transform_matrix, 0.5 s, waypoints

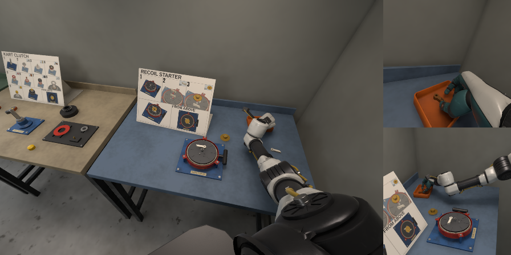R 471 -703 29, 42 -31 -85, 0 -94 34, 9, tips 16 30 125, 15 64 125, 7 44 67, -10 41 61, -21 40 55. Base. Camera 62 -44 690, 61 -33 -72, -47 -88 0
matrix: 0.906 -0.004 0.424 0.471 0.141 -0.940 -0.311 -0.703 0.400 0.342 -0.850 0.029; gripper: 0.009; thumb: 0.016 0.030 0.125; index: 0.015 0.064 0.125; middle: 0.007 0.044 0.067; ring: -0.010 0.041 0.061; little: -0.021 0.040 0.055
base: 0.000 0.000 0.000

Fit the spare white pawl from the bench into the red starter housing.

matrix: 0.906 -0.004 0.424 0.471 0.141 -0.940 -0.311 -0.703 0.400 0.342 -0.850 0.049; gripper: 0.010; thumb: 0.015 0.029 0.125; index: 0.015 0.065 0.125; middle: 0.006 0.044 0.071; ring: -0.010 0.041 0.064; little: -0.021 0.039 0.059
